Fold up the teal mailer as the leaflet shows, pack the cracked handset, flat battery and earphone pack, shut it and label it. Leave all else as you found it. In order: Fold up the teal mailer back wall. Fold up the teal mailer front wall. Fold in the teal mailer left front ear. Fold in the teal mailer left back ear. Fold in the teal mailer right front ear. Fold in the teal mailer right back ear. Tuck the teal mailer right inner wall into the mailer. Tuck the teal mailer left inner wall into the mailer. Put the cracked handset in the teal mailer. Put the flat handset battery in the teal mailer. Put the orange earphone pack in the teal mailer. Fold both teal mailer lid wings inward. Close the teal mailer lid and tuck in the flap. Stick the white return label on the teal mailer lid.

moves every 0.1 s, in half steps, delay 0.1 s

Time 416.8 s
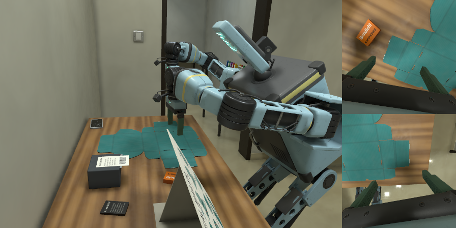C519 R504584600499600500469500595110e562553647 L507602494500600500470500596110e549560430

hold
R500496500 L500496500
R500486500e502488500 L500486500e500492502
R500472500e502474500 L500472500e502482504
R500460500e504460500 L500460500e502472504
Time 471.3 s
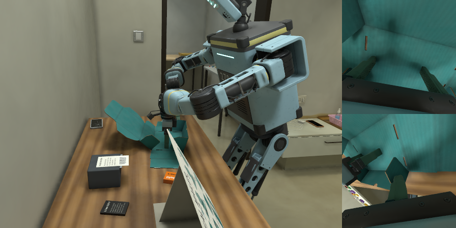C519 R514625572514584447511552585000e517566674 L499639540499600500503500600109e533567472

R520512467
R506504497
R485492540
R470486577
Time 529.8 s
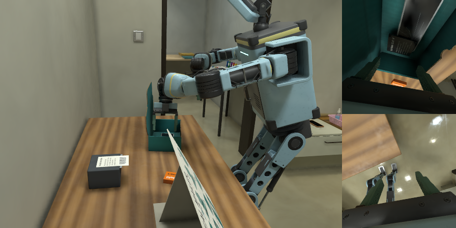C519 R548609645507600499505501600078e583551711 L496617529498592461600503502089e540552483

L527504390532454516500
L532514385531446519500e589498369
L544520393529436519500
L554522408527426520500
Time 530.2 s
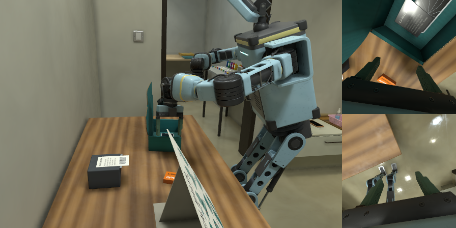C519 R548609645507600499505500600078e583551711 L501617508497598479594510534089e553552461

L558526435528418522500
L553526466528414522500
L540526510531416523500
L524524542531424523500
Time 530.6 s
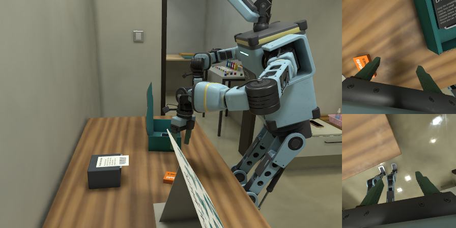C519 R548609645507600499505500600078e583551711 L514623493486599498548509587089e578553441

L513516536520450515500
L504506514
hold
L500500500501500502500
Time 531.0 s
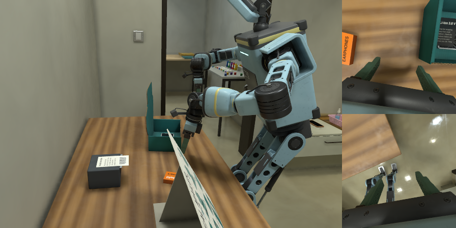C519 R548609645507600499505500600078e583551711 L517626499477597505520500598089e580554440

hold
hold
hold
B501503500
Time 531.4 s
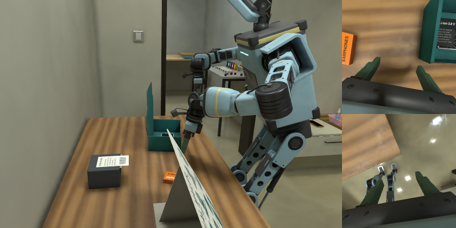C519 R548609645507600499505500600078e583551711 L517626499476597505520500598089e580554440

B502508500
B502514500
B503520500
B504526500
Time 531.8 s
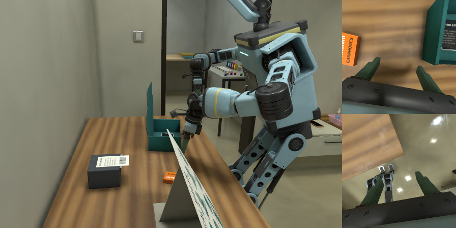C519 R547609641507600499505501600078e582551708 L516626495476597505520500598089e579554437

B505530500
B506532500
B506534501
B506535501
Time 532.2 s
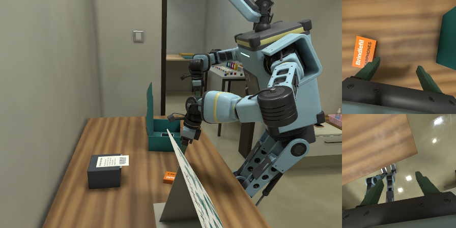C519 R544609627507600499505500600078e580551695 L513626482476597505520500598089e577554425

B506534500
B505533500
B505530500
B504526500
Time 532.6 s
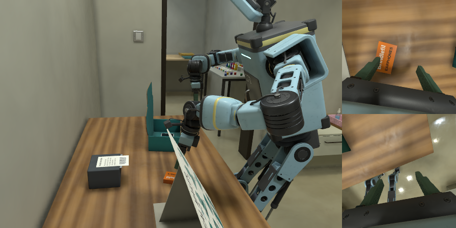C519 R541609613507600499504500600078e576551680 L510626467476597505520500598089e574554410

B504521500
B503516500
B502510500
hold
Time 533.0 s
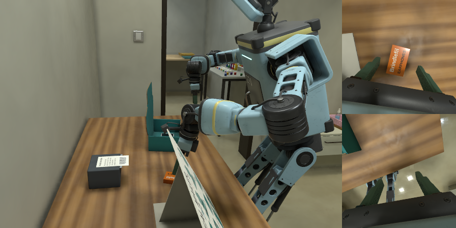C519 R539609604507600499504500600078e574551671 L508626458476597505520500598089e572554400

hold
hold
L500524504
L500544504
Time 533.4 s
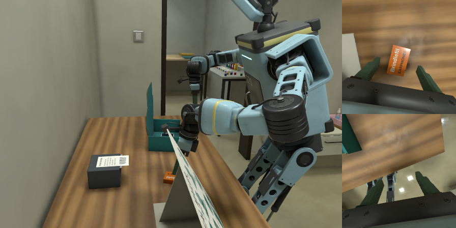C519 R539609604507600499504500600078e574551670 L508626459476597505520500598089e571554399

L500534504
L499510503
hold
L502500499499500498500
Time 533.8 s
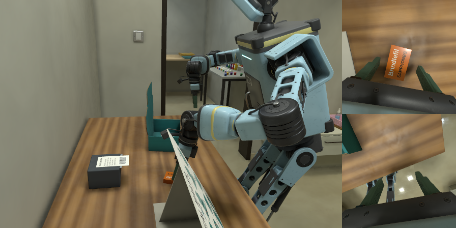C519 R539609604507600499504500600078e574551670 L508632459476597505520500598089e570557401

hold
hold
L499514498500502500497
L499526498
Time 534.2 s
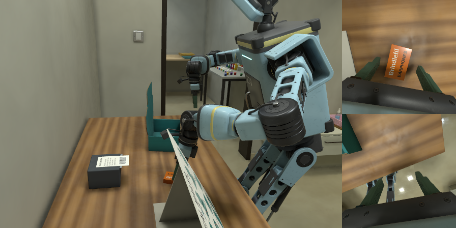C519 R539609604507600499504500600078e574551670 L508633459476597505521500598086e570558401

L501534497500500500497
L501532497
L499518498
L500506500
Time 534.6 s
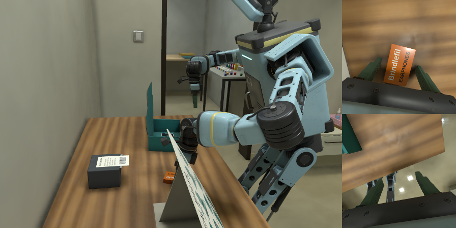C519 R539609604507600499504500600078e574551670 L508639459477597505521500598083e570560402

L500500500
L500500500502500499497
hold
L500500500500500500497
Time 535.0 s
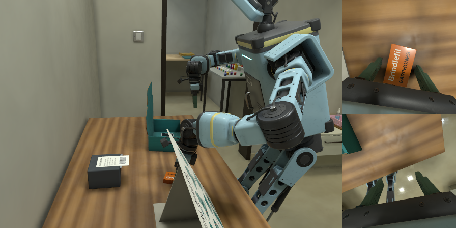C519 R539609604507600499504500600078e574551670 L508639459477597505521500598080e570560402

hold
L500500500500500500497
L500500500
L500500500500500500497
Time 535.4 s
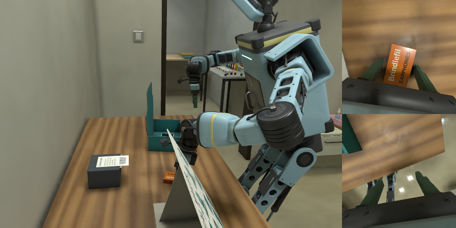C519 R539609604507600499504500600078e574551670 L508639459477597505521500598074e570560402

hold
L500500500500500500497
hold
L500500500501500502497
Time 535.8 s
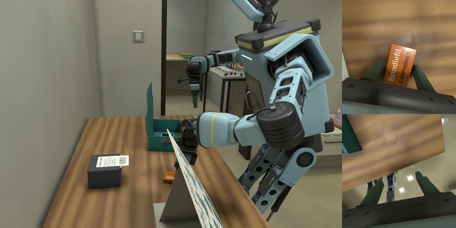C519 R539609604507600499504500600078e574551670 L508639459477597505521500598068e570560402

hold
L500500500500500500497
hold
L500500500500500500497
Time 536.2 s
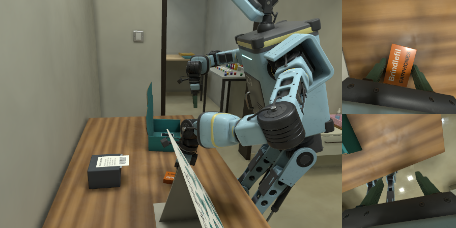C519 R539609604507600499504500600078e574551670 L508639459476597505521500598062e570560402

hold
L500500500500500500497
hold
L500500500500500500497
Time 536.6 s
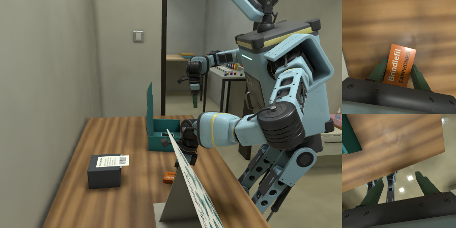C519 R539609604507600499504500600078e574551670 L508639459476597505521500598056e570560402

hold
L500500500500500500497
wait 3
L504472503
L505446511
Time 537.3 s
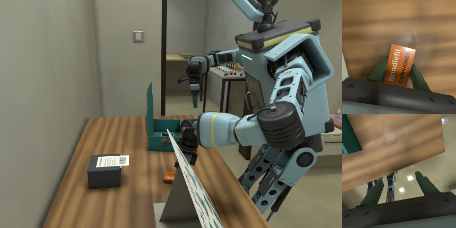C519 R539609604507600499504500600078e574551670 L508639459476597505521500598054e571559401

L502440532501496497500
L497448559501494493500
L490456587502492490500e437510541
L485460604502492490500
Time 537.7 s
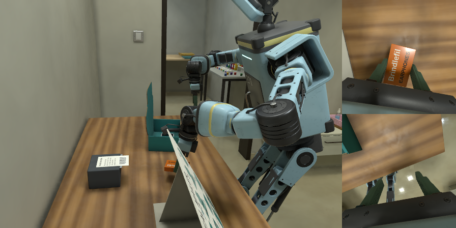C519 R539609604507600499504500600078e574551670 L508627466478597505518499598054e567558403

L484464611501490493500
L485470613499490494500
L484474616493492499500
L483480619488492503500e421510613
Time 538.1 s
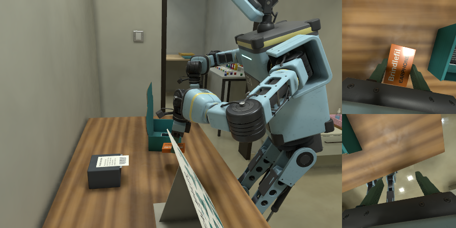C519 R539609604507600499504500600078e574551670 L505620489484599505511497599054e550563418

L481486619484492508500e424504624
L483490619484494508500e436504632
L486494620490496507500e452504629
L486490620497498508500
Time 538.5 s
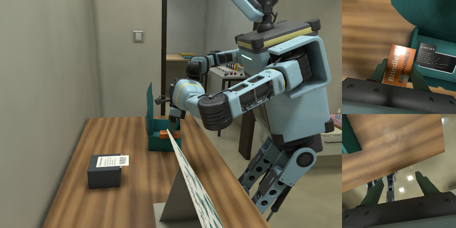C519 R539609604507600499504500600078e574552670 L502616515480598493506509599054e534565445

L488492619504500505500
L489494618512500503500
L488492621515502504500
L491494613514502502500e501492586
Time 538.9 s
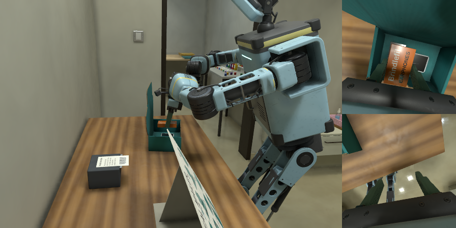C519 R539609604507600499504500600078e574551670 L499614541477597494504507600054e530565469

L494494571510502502500
hold
L499502498
hold
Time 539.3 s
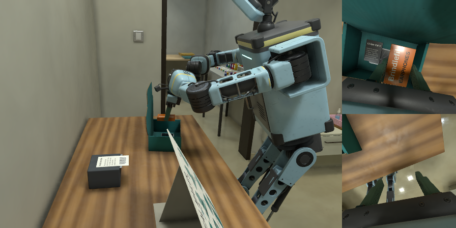C519 R539609604507600499504500600078e574551670 L498613557476597501505500600054e530564481

hold
hold
hold
B499498500
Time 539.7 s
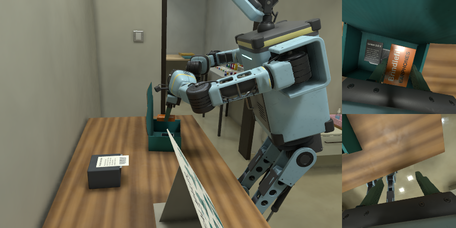C519 R539609604507600499504500600078e574551670 L498614557475597501505500600054e530564481

B499497500
hold
hold
hold
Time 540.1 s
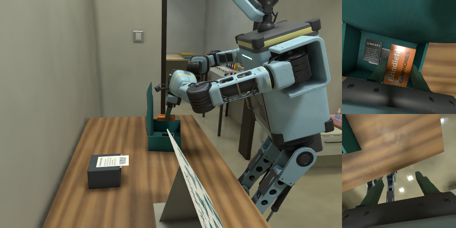C519 R539609605507600499504500600078e574551671 L498613557475597501505500600054e530564481

hold
hold
hold
L495534504
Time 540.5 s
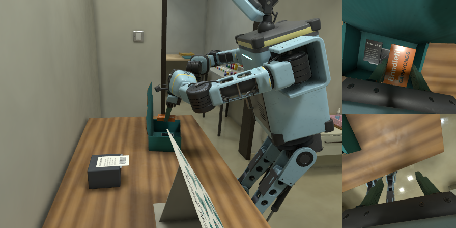C519 R539609605507600499504500600078e574551671 L498614557475597501505500600054e530564481

L491570509
L494586507
L497578504500500500500
L500564500
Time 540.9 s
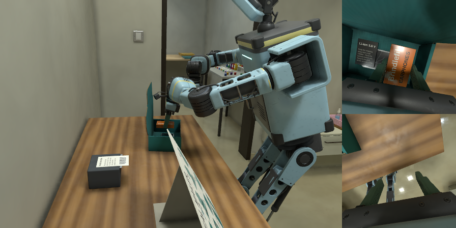C519 R539609605507600499504500600078e574551671 L497626558476597501505500600054e533570484

L500544500500500500512
L500522500
L500508500
hold
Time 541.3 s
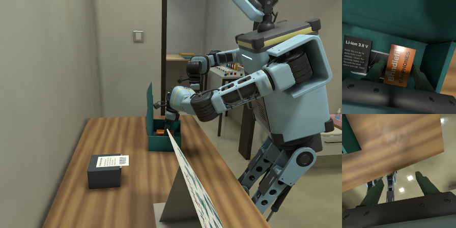C519 R539609605507600499504500600078e574551671 L497636559476597501505500600066e535574485

hold
hold
R477460471497484504495 L502460499e487478491
R456420439495466509500 L501420497500502500500e479462483
R446402424494460512495 L499406489503508501500e478458473
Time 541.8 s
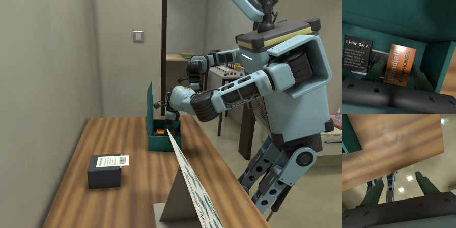C519 R537606602506600499500501600077e572551669 L497633559476597501505500600066e534573484

R445406426494460510495 L504418480504520503503
R443412427492458511500 L504436461507542506500
R439420427492454511495 L503460441511564508503
R427434424492444515500 L500476425512578512500
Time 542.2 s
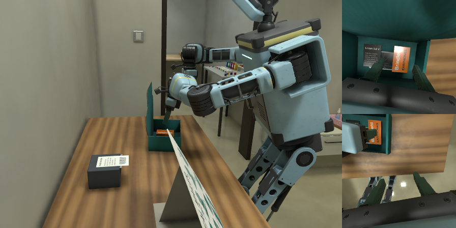C519 R524584585498600494465505593064e552544655 L497614552474596511528497596071e530565467

R416452425489436519495 L500486420515584513504e520486364
R411468434488434517500 L500492425514582511500e526480377
R411474443488434517495 L498492430512578512503e528474396
R414474454489436519500 L499494436511574510500e528470414
